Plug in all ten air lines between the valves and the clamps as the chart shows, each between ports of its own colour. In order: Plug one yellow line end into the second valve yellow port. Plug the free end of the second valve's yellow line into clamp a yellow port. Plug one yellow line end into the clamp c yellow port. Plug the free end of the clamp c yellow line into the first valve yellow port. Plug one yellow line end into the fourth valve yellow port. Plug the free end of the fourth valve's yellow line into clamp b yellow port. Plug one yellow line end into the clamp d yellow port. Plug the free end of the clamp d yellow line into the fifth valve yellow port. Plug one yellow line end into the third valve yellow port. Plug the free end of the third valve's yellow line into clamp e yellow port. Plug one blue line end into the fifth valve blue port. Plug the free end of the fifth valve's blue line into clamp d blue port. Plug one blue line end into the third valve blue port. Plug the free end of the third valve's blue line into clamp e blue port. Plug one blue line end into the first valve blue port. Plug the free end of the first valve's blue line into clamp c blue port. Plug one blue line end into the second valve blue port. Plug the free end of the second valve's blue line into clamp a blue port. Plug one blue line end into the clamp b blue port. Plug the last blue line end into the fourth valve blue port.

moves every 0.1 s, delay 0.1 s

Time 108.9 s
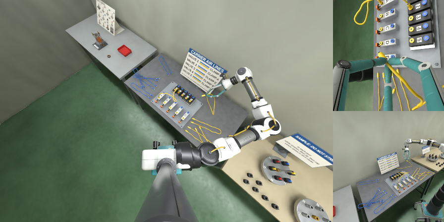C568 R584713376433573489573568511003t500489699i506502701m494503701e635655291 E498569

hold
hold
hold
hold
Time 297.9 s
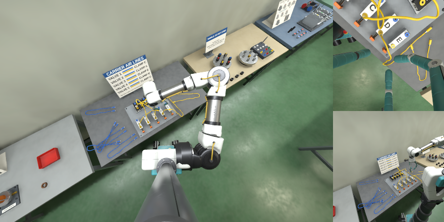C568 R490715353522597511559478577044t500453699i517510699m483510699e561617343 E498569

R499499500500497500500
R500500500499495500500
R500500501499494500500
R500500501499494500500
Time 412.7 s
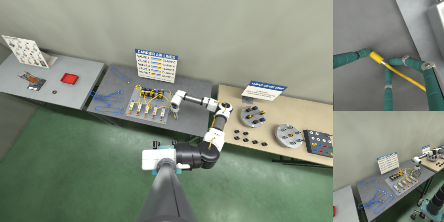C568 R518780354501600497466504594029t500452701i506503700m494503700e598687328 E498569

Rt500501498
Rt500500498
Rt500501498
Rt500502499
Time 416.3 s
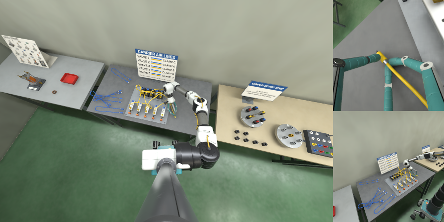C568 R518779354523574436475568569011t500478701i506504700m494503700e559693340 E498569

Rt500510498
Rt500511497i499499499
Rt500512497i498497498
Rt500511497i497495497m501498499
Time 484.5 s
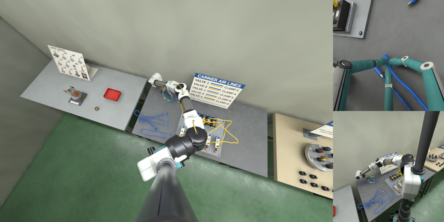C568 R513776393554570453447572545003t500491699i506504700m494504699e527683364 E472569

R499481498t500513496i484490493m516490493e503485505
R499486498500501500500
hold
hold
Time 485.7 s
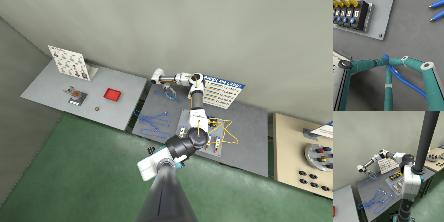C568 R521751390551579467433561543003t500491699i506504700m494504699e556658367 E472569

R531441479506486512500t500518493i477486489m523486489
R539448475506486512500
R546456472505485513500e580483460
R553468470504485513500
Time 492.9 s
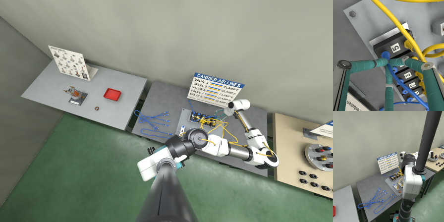C568 R616758339475597498408475470002t500491698i505505699m495504699e628666251 E472569

hold
Rt500515495i481488491m518488491
Rt500517494i479487490m521487490
Rt500518493i478486489m522486489
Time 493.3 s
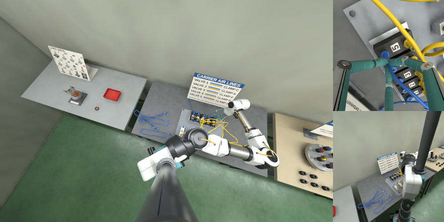C568 R615757338474597497408475470002t500491699i506504699m495504699e627665250 E472569

hold
Rt500495499i505503499m496503499
Rt500494500i504503499
Rt500495500m496503499
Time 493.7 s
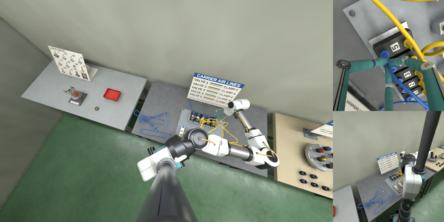C568 R615757338474597497408475470008t500487698i508505698m493505698e627665250 E472569

Rt500492501i506504500m494503500
Rt500491501i508504501m493503501
Rt500491501m492503501
Rt500491501m495502501
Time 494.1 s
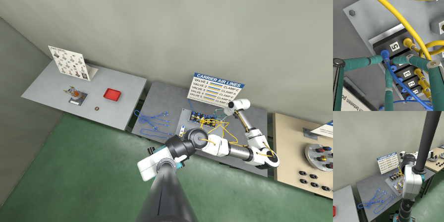C568 R615757338474597497408475470024t500478699i515509699m486508699e627665250 E472569

Rt500491501
Rt500491500
Rt500492500
Rt500492500
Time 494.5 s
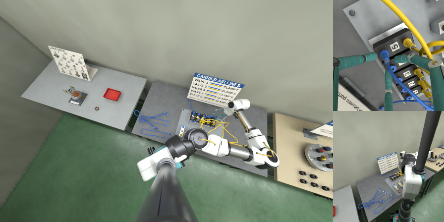C568 R615757338474597497408475470037t500465700i517510699m483510700e627665250 E472569

Rt500491500
Rt500492499
Rt500494499
R499497500t500497500
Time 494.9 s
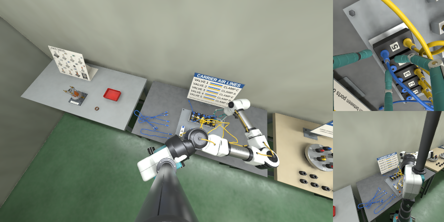C568 R615757339474597497408475470043t500455699i517510699m483510700e627665250 E472569

R499489500
R499478500e500499499
R498468500
R498462500
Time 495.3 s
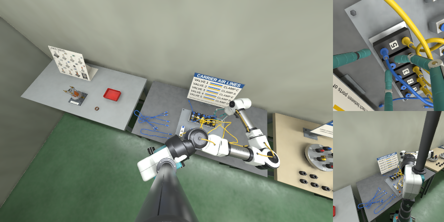C568 R615751339474597497408475471044t500453700i517510699m483510700e627664249 E472569

R498457500e501492500
R498452500e501492500
R498447500e502489503
R498444500e502489503
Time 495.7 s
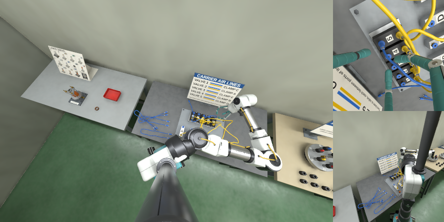C568 R615735339475597498408475471044t500453700i517510699m483510700e627661248 E472569

R498443500e502488505
R498445501e503489508
R498454501e503491507
R498464500
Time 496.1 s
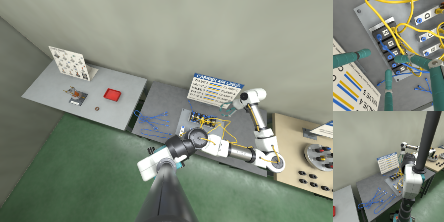C568 R615719339475597498408475470044t500453700i517510699m483510700e627658248 E472569

R498477500
hold
hold
hold
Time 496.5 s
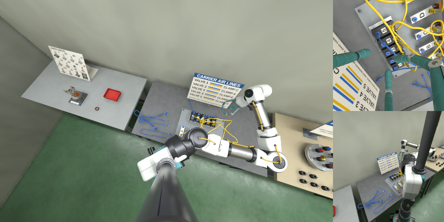C568 R615712339474597497408475470044t500453700i517510699m483510700e628656249 E472569

hold
hold
hold
hold
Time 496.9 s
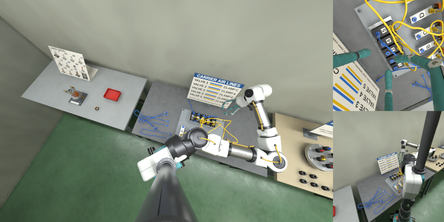C568 R615712339474597497408475470044t500453700i517510699m483510700e628656249 E472569

hold
hold
hold
B499500502
B492501512
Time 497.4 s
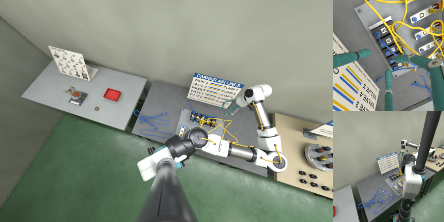C568 R615712338474597497408475470044t500453700i517510699m483510700e628656249 E472569

B480501529
R499498499 B468501546
B460501558
B457501562
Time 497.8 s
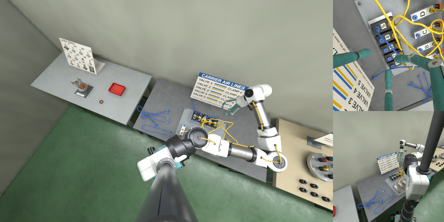C568 R615712339474597497408475470044t500453700i517510699m483510700e628656249 E472569

B460501559
B468501548
B479501531
hold
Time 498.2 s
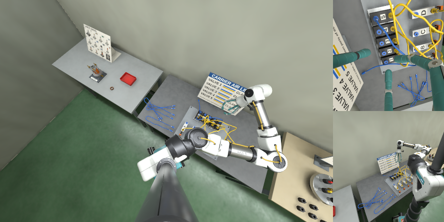C568 R615712339474597497408475470044t500453700i517510699m483510700e628656250 E472569

hold
hold
hold
hold
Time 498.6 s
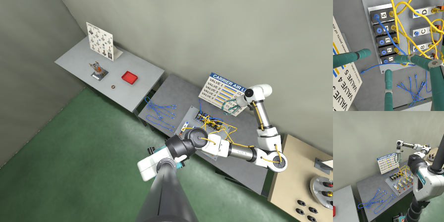C568 R615712339474597497408475470044t500453700i517510699m483510700e628656249 E472569

R496498503500498499500e502494507
R493499507500495498500e504489509
R490499513501491496500e504481515
R487499517502487494500
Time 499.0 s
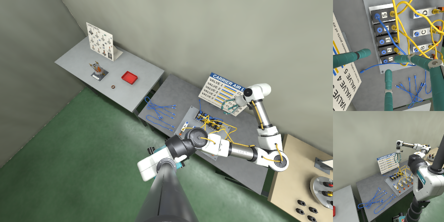C568 R614712340476597496409476466044t500453700i517510699m483510700e628653251 E472569

R484498521503483493500
R481499524503481492500
R480498526504479492500
R480498527505479492500
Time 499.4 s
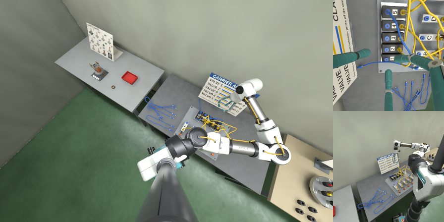C568 R609713348486599495417486446044t500453700i517510699m483510700e630650260 E472569

R480498527505479492500e503501529
R480499526506479492500e503502528
R480499526506479492500e502503526
R480498526507479493500
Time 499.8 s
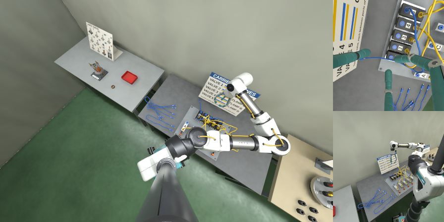C568 R604712357496600500432497426044t500453700i517510699m483510700e631650269 E472569

R480500525507478494500
R481499525508478494500
R481499524508479495500
R481500524509479495500
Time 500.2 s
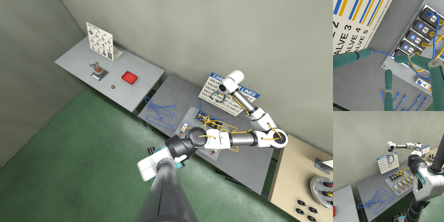C568 R598712367503600508454508412044t500453700i517510699m483510700e631649276 E472569

R482502524509479496500e499504514
R482505525509478496500
R482513525509479497500
R483521523509480497500
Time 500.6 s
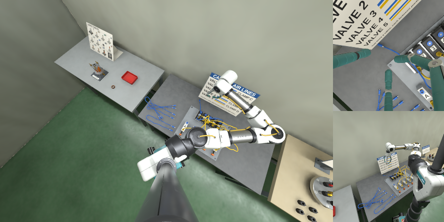C568 R593713375504598518475518405044t500453700i517510699m483510700e631650280 E472569

R487532518508484498500
R491539512506489499500e500503502
R495543506503494500500
R497544502
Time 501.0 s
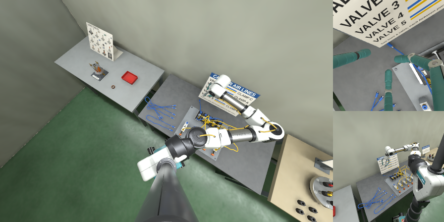C568 R589727382502597526494526404044t500453700i517510699m483510700e631651283 E472569

R498544500501499500500
R499544499e499503507
R499543499
R500544498
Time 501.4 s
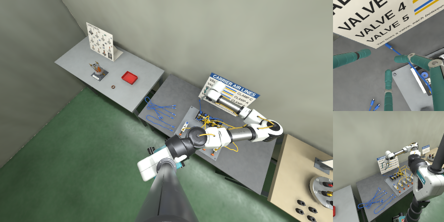C568 R588742383502596527495527404044t500453700i517510699m483510700e631650285 E472569

R500544498
R499544499e498504516
R499543499e498504517
R499542499e496507519
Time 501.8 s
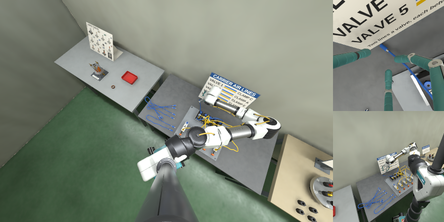C568 R588758383502596527495527404044t500453700i517510699m483510700e630651290 E472569

R499538498
R499531499
R499518499
R499508499
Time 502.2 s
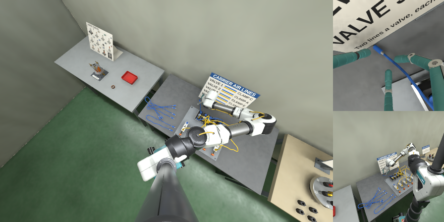C568 R588770382502596527495527404044t500453700i517510699m483510700e629652296 E472569

hold
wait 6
R500498498
hold
hold
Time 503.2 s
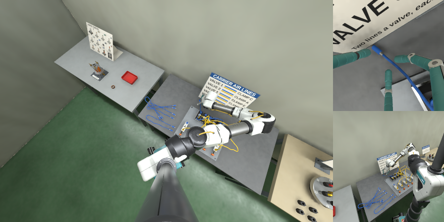C568 R589770382502596527495527404044t500453700i517510699m483510700e629652296 E472569

R499499499
hold
R498501499500502500500
R498504499500504500500
R497507500500506500500
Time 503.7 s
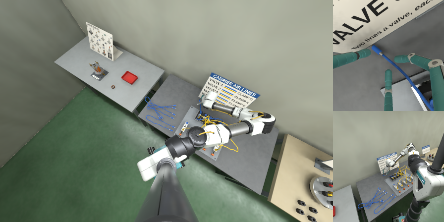C568 R589770382502596527494527404044t500453700i517510699m483510700e629652296 E472569

R496508500500507500500
R496509500500506500500
R498509499500504500500
R499508499
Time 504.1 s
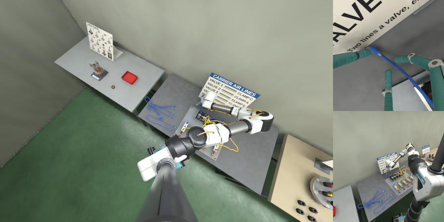C568 R588774382504596526486527405044t500453700i517510699m483510700e628653300 E472569

R499508499
R499506499e498497508
hold
R499500499
